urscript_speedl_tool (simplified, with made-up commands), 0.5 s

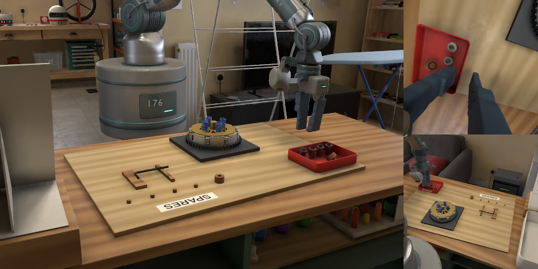R 293 336 1098, -1 100 0, -50 0 86, 29. Base. Camera 431, 0 32 95, 100 -1 0

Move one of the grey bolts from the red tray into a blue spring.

speedl(in_tool([-0.097, -0.073, 0.032, 0.00, 0.00, 0.00]), a=5)
rq_move(173)
set_base([0.000, 0.000, 0.000])
